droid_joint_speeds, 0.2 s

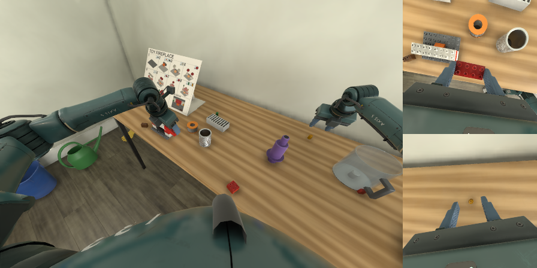R joints 68 45 -58 55 -121 73 25, 645 -452 84, 37 -13 -92, -33 -94 0, 51. L joints 67 48 -68 105 -115 82 20, 517 195 110, 33 -11 -94, -53 -84 -9, 63. Torso joints 310. Base. Camera 110 11 500, 70 10 -71, 14 -99 0

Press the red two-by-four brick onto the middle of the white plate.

[0.00, 0.00, 0.00, 0.00, 0.00, 0.00, 0.00, 0.54, -0.07, 0.12, 0.14, -0.68, 0.21, -0.40, -0.64, 0.52, 0.000, 0.000, 0.000, 0.00]
